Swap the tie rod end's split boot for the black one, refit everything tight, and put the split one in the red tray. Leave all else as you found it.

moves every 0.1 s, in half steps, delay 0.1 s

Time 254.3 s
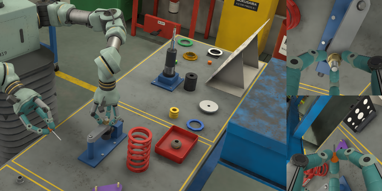C535 R437685465572544447452588507008t500489646i511506646m489506646e347701469 L478713513500600500412500453030t500523647i520489647m480489646e477646584

L499498504500368500500
L499496502500368500500
L499498502500368500500
L499498504500366500500
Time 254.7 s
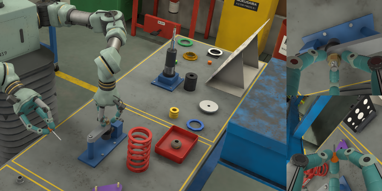C535 R438685465572544447452588507008t500489646i511506646m489506646e347701469 L478713513500600500476500403030t500523647i521489647m480489646e477648584

L497498503500368500500
L499498504500368500500
L499496502500368500500e499522491
L499498502500366500500
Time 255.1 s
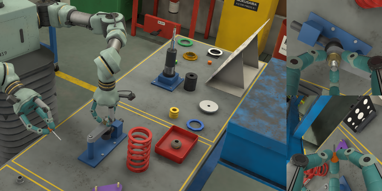C535 R438685465572544447452588507008t500489646i511506646m489506646e347701469 L478713514500600500556500417030t500523647i521489647m480489646e478650584

L499498502500366500500
L499498504500366500500
L499498504500376500500
L499498504502414501500
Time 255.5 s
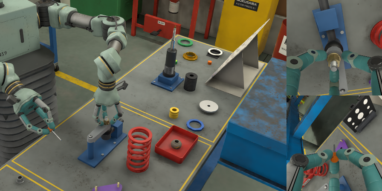C535 R438685465572544447452588507008t500489646i511506646m489506646e347701469 L478713514500600500599500487030t500523647i521489647m480489646e478653585

hold
hold
hold
L499496502498488499500t500496500i495502500m503502500
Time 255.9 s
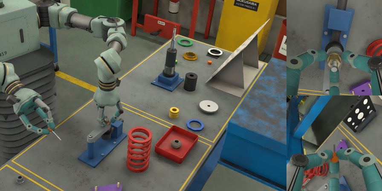C535 R438685465572544447452588507008t500489646i511506646m489506646e347701469 L478713514500600501599500514030t500523647i521489647m480489646e478655584

L499496502498476499500t500495500m504502500
L499498502500478500500t500495500i495503499m504502500
Lt500495500i495503499m504502500
Lt500495500i495503500m504502500
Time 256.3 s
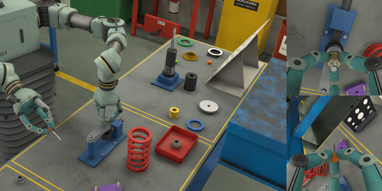C535 R438685465572544447452588507008t500489646i511506646m489506646e347701469 L478713513500600500597500525021t500518647i516491647m484491646e478655584

L499498504500508500500t500495500i498501500m504502500
L499498504500544500500t500500499i501500500m504502500
L499498504500586500500t500497498i496502498m503502498
L497498501498614499500t500493496i490506495m508504495
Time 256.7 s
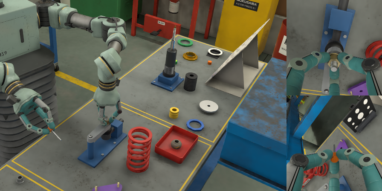C535 R438685465572544447452588507008t500489646i511506646m489506646e347701469 L478713514500600500599500510017t500516647i515491647m486493647e478655584

L499498504498622499500t500488495i485509492m513506492
L499498504500624500500t500487494i484510491m516507492
L499496502500624500500m515506492e496496494
L499496502500624500500m516506492
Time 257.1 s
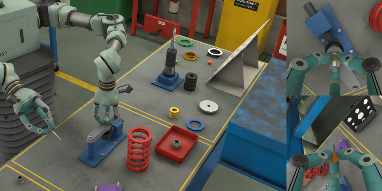C535 R438685465572544447452588507008t500489646i511506646m489506646e347701469 L478713514500600500579500439014t500515646i513492646m486494646e478651584

L499498504499624502500
L499498504500624500500
L499498504500624500500
L499498504498624499500
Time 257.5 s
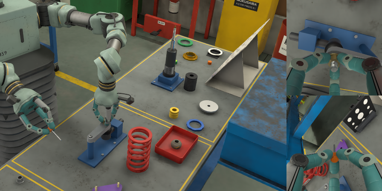C535 R437685465572544447452588507008t500489646i511506646m489506646e346701469 L478713513500600501503501400014t500515646i513492646m487493646e477649584

L499498504497624501500
L499498504499624502500
L499498504500624500500
L499498502500624500500
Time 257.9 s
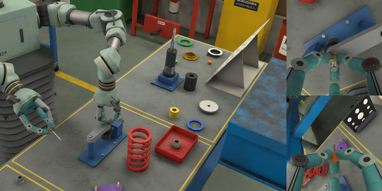C535 R438685465572544447452588507008t500489646i511506646m489506646e346701469 L478713513500600500439500421014t500515646i513492646m487493646e477647584

L499498502500624500500i486510492m516506492
L499498502500624500500
L499498502500624500500
L499498502500624500500
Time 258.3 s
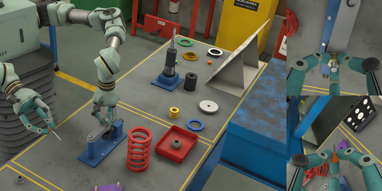C535 R437685465573544447452588507008t500489646i511506646m489506646e346701469 L478713514500600500401500486014t500515646i513492646m487493646e476645584

L499498502499624502500
L499498502499624502500
L499498502500616500500
L499498502500580500500
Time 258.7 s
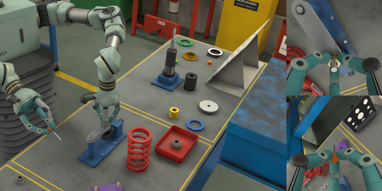C535 R438685465572544447452588507008t500489646i511506646m489506646e347701469 L478713514500600500420500560014t500515646i513493646m487493646e476643584

L499498502500540500500
hold
hold
hold
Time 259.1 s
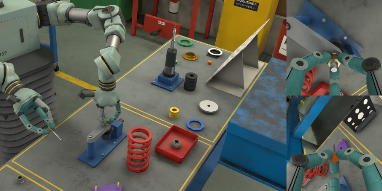C535 R438685465572544447452588507008t500489646i511506646m489506646e347701469 L478713514500600500438500579014t500515646i513493646m487493646e476643583

Lt500494497i493506496m508503496
L499498502500490500500t500499500i499500500m501500500
L499498502500452500500t500501500i501499500m499499500
L499498502500408500500t500502500i502498500m498498500
L499498504500378500500t500503499i503498499m497498499
L499498504500370500500t500506500i506496500m494497500e503518499
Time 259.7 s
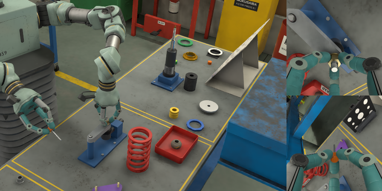C535 R438685465572544447452588507008t500489646i511506646m489506646e346701469 L478713513500600500415500552019t500518647i515492647m485491646e476643583

L499496504500368500500t500506499i505497500
L499498504500368500500t500504500
L499496502500366500500m499499500
L497498503500366500500
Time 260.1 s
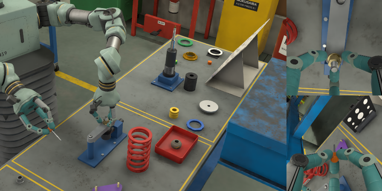C535 R438685465572544447452588507008t500489646i511506646m489506646e347701469 L478713513500600500402500482030t500524646i520489647m480489647e477645584

L499498502501368498500
L499498502501368498500
L499498502500368500500
L499498504500366500500e503522499
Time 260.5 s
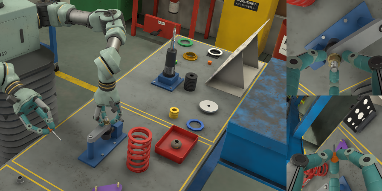C535 R438685465572544447452588507008t500489646i511506646m489506646e347701469 L478713513500600500447500415031t500524646i520488647m480488646e477647584

L499496504500368500500
L499498504500368500500
L499498502500368500500
L499498502501366498500
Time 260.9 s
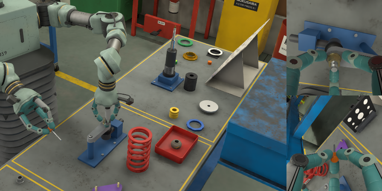C535 R438685465572544447452588507008t500489646i511506646m489506646e346701469 L478713514500600500538500407031t500524646i520488647m480488646e478650584

L499498504501366498500
L499498504500368500500
L499496504500368500500
L499496502500376500500
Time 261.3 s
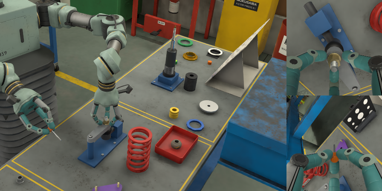C535 R437685465572544447452588507008t500489646i511506646m489506646e346701469 L478714514500600500590500456031t500524646i520488647m480488646e478652584

L499498502500414500500
L499498502500458500500
hold
hold
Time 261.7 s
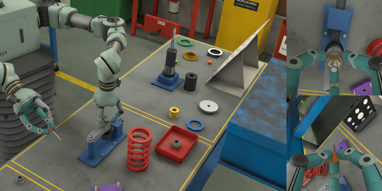C535 R438685465572544447452588507008t500489646i511506646m489506646e346701469 L478714513500600500599500514031t500524646i520488647m480488646e478654584

hold
L497498503500488500500t500496500i496502500m503502500
L497498503500478500500m504502500
L499498504500480500500t500495500i496502500m504502500
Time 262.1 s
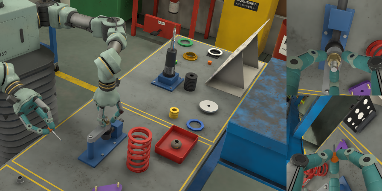C535 R438685465572544447452588507008t500489646i511506646m489506646e346701469 L478713514500600500598500520026t500521646i518490647m482489646e478654584

Lt500495500i496502500m504502500
Lt500495500i496502500m504502500
Lt500495500i496503500m504503500
Lt500501500i496503500m504503500
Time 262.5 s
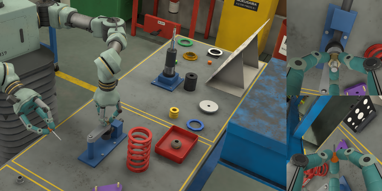C535 R438685465572544447452588507008t500489646i511506646m489506646e346701469 L478713514500600500597500524017t500516647i515492647m485491647e478655584

L497498501500508500500t500496498i495503497m505503497
L499498502500544500500t500487493i484509490m516509490e497506497
L499498502498584499500t500478488i475514482m525514482
L499498502498614499500t500482491i479512486m521511487
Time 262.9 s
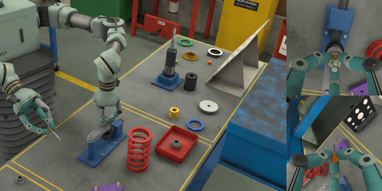C535 R438685465572544447452588507008t500489646i511506646m489506646e346701469 L478714514500600500600500501013t500515646i513493646m487493646e478655584

L499498504498622499500t500484492i481511488m519511488
L499498502500624500500t500482490i478513485m522513485
L499498502500624500500t500480489i476515483m525514483
L499498502500624500500t500478487i474516480m527515480
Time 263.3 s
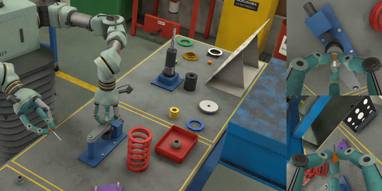C535 R438685465572544447452588507008t500489646i511506646m489506646e346701469 L478714514500600500572500431013t500514646i512492646m487493646e478651584

L499498502500624500500
L499498504498624499500
L499498504498624499500
L499498504498624499500
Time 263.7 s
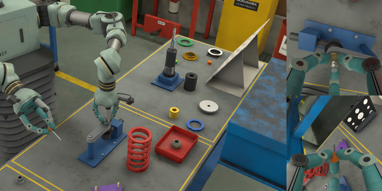C535 R438685465572544447452588507008t500489646i511506646m489506646e346701469 L478714514500600500512500401013t500514646i512492646m487493646e477649584

L499498502500624500500
L499498502500624500500
L499498502500624500500
L499498504498624499500t500484491i480514486m521511486
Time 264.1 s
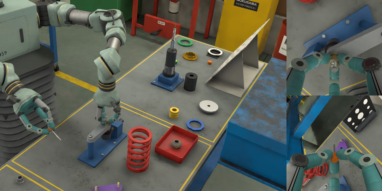C535 R437685465572544447452588507008t500489646i511506646m489506646e346701469 L478714513500600500439500421013t500514646i512492646m487493646e477647584

L499498504499624502500t500485492i482513488m520510488
L499498504499624502500
L499498504500616500500t500483491i481515486m522509486
L499498504500580500500t500481490i480517484m526510484
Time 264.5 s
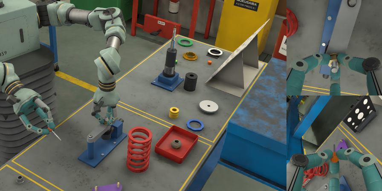C535 R438685465572544447452588507008t500489646i511506646m489506646e346701469 L478714513500600500400500495014t500515646i511490646m485495646e476644584

L499498504500540500500t500479488i478520482m529510481
Lt500478487i478521480m532510479
Li479522480
Lm532509479
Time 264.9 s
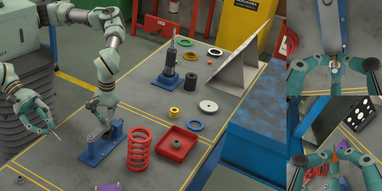C535 R437685465573544447452588507008t500489646i511506646m489506646e346701469 L478714513500600500401500512014t500514646i510490646m484495646e476644583

R502498507 Lt500483491i482514487m525507486
R508508529497498497500i482492489m519492489e521536523 Lt500494497i494506496m509502496
R520520555495498492500e534558541 Lt500501500i501500500m499500500
R531536582492498486500 Lt500502500i502499500m498499500
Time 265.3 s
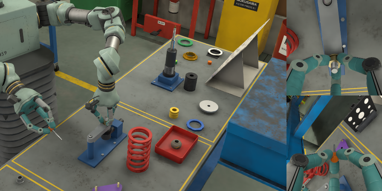C535 R438686467573542447453588506008t500489646i511506646m489506646e347703470 L478714513500600500401500512015t500515646i510489646m484495646e476644583

R536542597489498483500 Lt500503500i503499500m497499500
R538548609489496483500 Lt500504500i504499500m497498500
R537548610489496483500 L499492504t500513500i513495500m491493500
R540548609489496483500 L499472504t500521500i520492500m485488500
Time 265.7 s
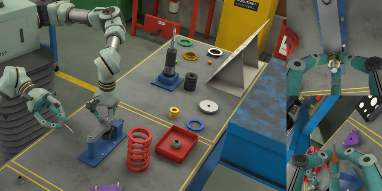C535 R445694484578532446462593500008t500489646i511506646m489506646e354716481 L478714514500600500401500512023t500520646i514488646m481493646e476644583

R540550609488496480500e524574588 L499450502t500521500i521491500m483487500
R540550609488496480500 L499434502
R538548607488496480500 L500428504498500499500i508497500
R540544603488496480500 L506426524496500494500m498498500
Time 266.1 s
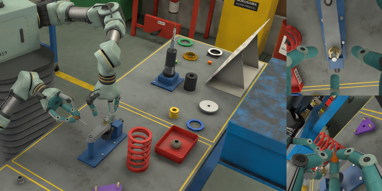C535 R452703504582519446473596493008t500489646i511506646m489506646e359729497 L478705514500600500401500512067t500542646i535479646m464480647e475640584

R543542596486496480500 L517430551492500488500e523462562
R538534579487496482500 L529442582486500482500m500499500
R533526560490496486500 L539456605480500475500
R526514533495496490500 L543466617478500472500
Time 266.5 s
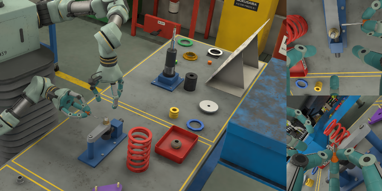C535 R460710520585505447485598485008t500489646i511506646m489506646e360738512 L482694523508599494401509512069t500543646i537479646m463479646e478632594

R519506512 L542470619479500471500
R511500500 L543470617479500471500
L540472614478500472500
L536474602481500476500
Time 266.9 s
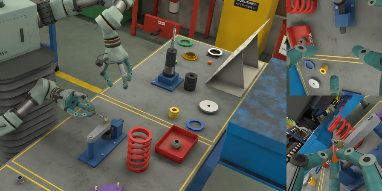C535 R463712523585501448488598483008t500489646i511506646m489506646e362739515 L491688545527594480405529510069t500543646i537479646m463479646e485629622

L530478584486500480500
L517486551492500486500
L507492522
hold
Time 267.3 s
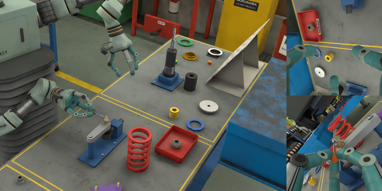C535 R463712523585501448488598483008t500489646i511506646m489506646e362739514 L496685559537588471409541507069t500543646i537479646m463479646e485630644

L496496499
hold
R497496501
hold
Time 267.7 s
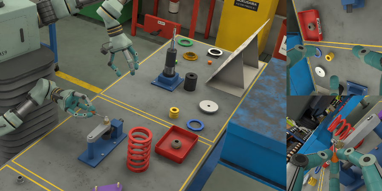C535 R463712523585501448488598483008t500489646i511506646m489506646e362739514 L496685558537588472409541507069t500543646i537479646m463479646e485630644

R496496499
R494496498 L496496499
hold
hold
hold
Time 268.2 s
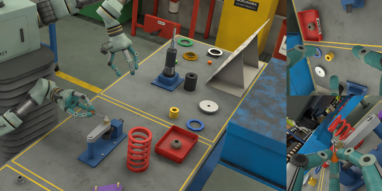C535 R463712523585501448488598483008t500489646i511506646m489506646e362739514 L496685558537588472409541507069t500543646i537479646m463479646e485630644

R501498498
R503498497
R504498495500502500500
R504496495
R506496496
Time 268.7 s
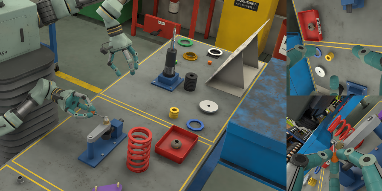C535 R464712522585502448488598484008t500489646i511506646m489506646e362738514 L496685558537588472409541507069t500543646i537479646m463479646e485630644

R507496494
R507498494
R507498492
hold
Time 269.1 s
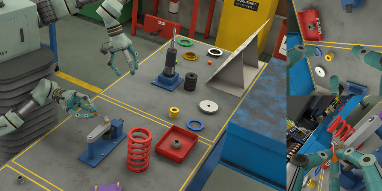C535 R465712521585502447488598484008t500489646i511506646m489506646e363738514 L496685558537588472409541507069t500543646i537479646m463479646e485630644

hold
hold
R506496496
R512496492e515488484
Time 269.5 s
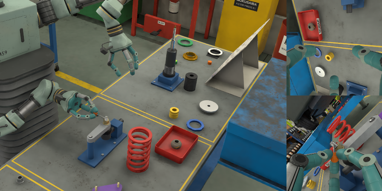C535 R466712521585502447488598484008t500489646i511506646m489506646e364737513 L496685558537588472409541507069t500543646i537479646m463479646e485630644

R518496486e518484481
R518498486e516486485
R518498487
R514498492
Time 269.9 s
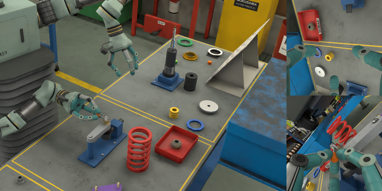C535 R469712519585502447488598484008t500489646i511506646m489506646e366735511 L496685558537588472409541507069t500543646i537479646m463479646e485630644

R508498495
hold
hold
hold
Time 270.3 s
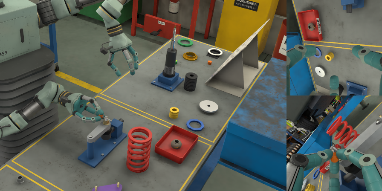C535 R472712518585502447488598484008t500489646i511506646m489506646e367734511 L496685558537588472409541507069t500543646i537479646m463479646e485630644

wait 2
Rt500505497i490496495m510495495
Rt500501500i499500500m501500500
Rt500499500i501501500m499501500
Rt500497500i502501500m498501500
Rt500496499i503502499m497502499
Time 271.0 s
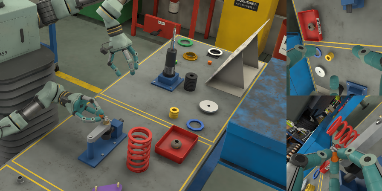C535 R472712518585502447488598484013t500487646i513507647m487508647e367734511 L496685558537588472409541507069t500543646i537479646m463479646e485630644

Rt500492500i507504500m493504500
Rt500484501i514508500m486508500
R495496502t500480501i518510501m482510501
R485496507t500484500i514508500m486508500
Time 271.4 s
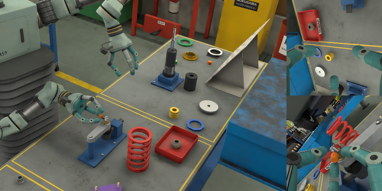C535 R472712518585502447488598484035t500474647i522513646m478513647e367734511 L496685558537588472409541507069t500543646i537479646m463479646e485630644

R473496515
R465498519
R461498519
R453492510501500503500
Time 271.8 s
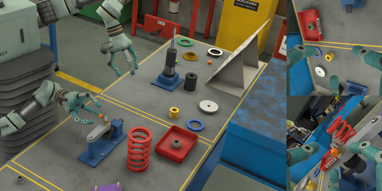C535 R467712520585502447488598484060t500462646i533519646m467519647e365736512 L496685558537588472409541507069t500543646i537479646m463479646e485630644

R446484495504500506500
R445470460506502511500
R447458426509504516500
R449450403512506520500e486456418
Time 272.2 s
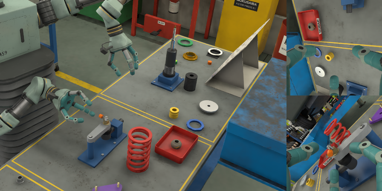C535 R457708515584509447482597487060t500462646i533519646m467519647e359737508 L496685559537588472409541507069t500543646i537479646m463479646e485630644

R448448395514504520500e488442408
R448448395514504520500e484434402
R449450397512504520500e480430407
R454454407511506517500
